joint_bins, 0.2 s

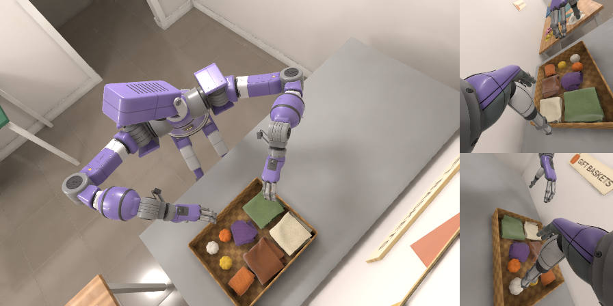R joints 149 57 -113 114 114 -41 -23, 500 -109 241, 18 7 -98, 34 93 13, 96, tips 15 -12 123, 21 106 124, 4 106 126, -13 107 122. L joints 119 70 -73 115 91 -58 -6, 525 204 261, 25 -2 -97, -63 76 -17, 96, tips 15 12 123, 21 -106 124, 4 -106 125, -13 -107 122. Torso joints 387. Base. Camera 856 85 1311, -46 3 -89, 43 88 -19

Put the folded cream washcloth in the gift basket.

done
